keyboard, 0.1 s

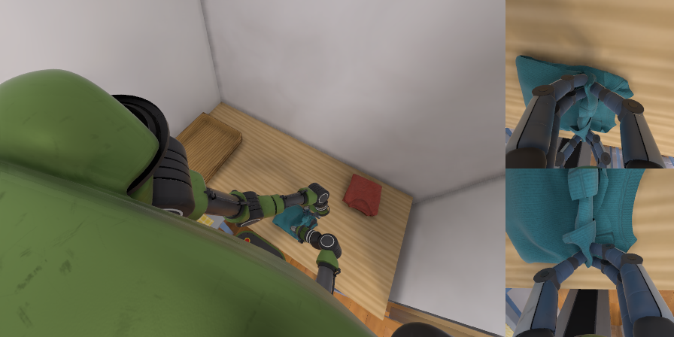R 230 948 104, -7 99 14, 80 13 -58, 1, tips 0 -12 146, 12 7 146, -12 5 147. L 308 948 211, -14 99 4, 80 13 -59, 1, tips 0 7 144, 12 -11 146, -12 -9 147. Base. Camera 991, 0 89 45, 100 0 0

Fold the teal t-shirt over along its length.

R> f1 x1 L> x1
